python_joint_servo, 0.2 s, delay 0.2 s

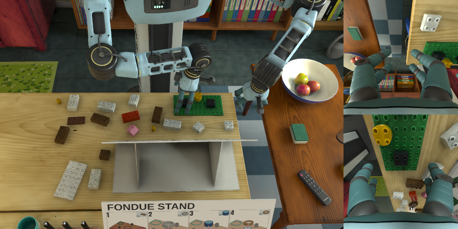R joints 70 12 -92 103 72 -100 104, 339 -3 58, -4 -19 -98, 98 -21 0, 112, tips 19 -65 131, 19 64 132, -19 64 132, -19 -64 132. L joints 85 50 -98 100 -88 88 -51, 431 224 80, -21 4 -98, -20 -98 0, 40, tips 18 28 131, 19 -28 131, -19 -27 131, -19 28 131. Torso joints 655. Base. Camera 1024 -238 1001, -54 16 -83, 23 97 4
right.servo_j([1.225, 0.210, -1.598, 1.804, 1.262, -1.747, 1.821])
right.gripper.move(0.112)
right.move_thumb(0.019, -0.065, 0.131)
right.move_index(0.019, 0.064, 0.132)
right.move_middle(-0.019, 0.064, 0.132)
right.move_ring(-0.019, -0.064, 0.132)
left.servo_j([1.475, 0.871, -1.715, 1.749, -1.533, 1.538, -0.895])
left.gripper.move(0.040)
left.move_thumb(0.018, 0.028, 0.131)
left.move_index(0.019, -0.028, 0.131)
left.move_middle(-0.019, -0.027, 0.131)
left.move_ring(-0.019, 0.028, 0.131)
torso.move(0.655)
base.move(0.000, 0.000, 0.000)

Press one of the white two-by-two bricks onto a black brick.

right.servo_j([1.237, 0.257, -1.595, 1.844, 1.268, -1.740, 1.804])
right.gripper.move(0.092)
right.move_thumb(0.019, -0.054, 0.131)
right.move_index(0.019, 0.054, 0.131)
right.move_middle(-0.019, 0.054, 0.131)
right.move_ring(-0.019, -0.053, 0.131)
left.servo_j([1.483, 0.850, -1.713, 1.739, -1.534, 1.552, -0.944])
left.move_middle(-0.019, -0.028, 0.131)
torso.move(0.656)
